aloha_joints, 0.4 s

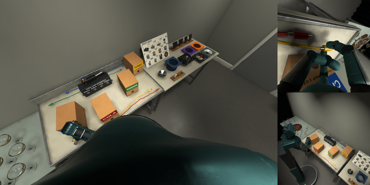R joints -61 19 74 -3 -97 -42, 261 431 899, -13 56 -82, -17 80 57, 24, tips 0 29 107, 14 8 153, -13 8 153. Torso joints 827. Base. Camera 97 -12 1706, 50 -11 -86, -20 -98 0
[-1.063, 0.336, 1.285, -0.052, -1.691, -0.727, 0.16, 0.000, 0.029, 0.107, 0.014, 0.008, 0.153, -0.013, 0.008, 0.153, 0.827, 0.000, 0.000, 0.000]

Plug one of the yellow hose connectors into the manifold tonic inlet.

[-1.004, 0.143, 1.824, 0.065, -1.897, -0.556, 0.06, 0.000, 0.029, 0.108, -0.002, -0.002, 0.144, 0.003, -0.002, 0.144, 0.827, 0.000, 0.000, 0.000]
